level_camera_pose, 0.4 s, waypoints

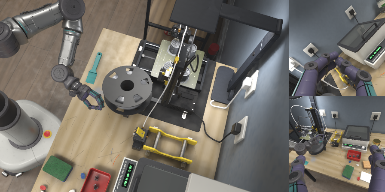R -428 724 207, 93 36 6, 5 2 -100, 83, tips 0 -50 96, 8 49 97, -8 49 97. L -87 945 338, 76 8 -64, -51 68 -52, 0, tips 0 3 96, 8 -4 97, -8 -5 97. Camera 1198, 6 93 37, 100 -7 0
R393681302593536506505502400083t500500500i500500500m500500500 L478736335576508436449568448000t500500500i500500500m500500500

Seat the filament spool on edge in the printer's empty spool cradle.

L477742340578507438455575452031t500520500i500481500m500483500
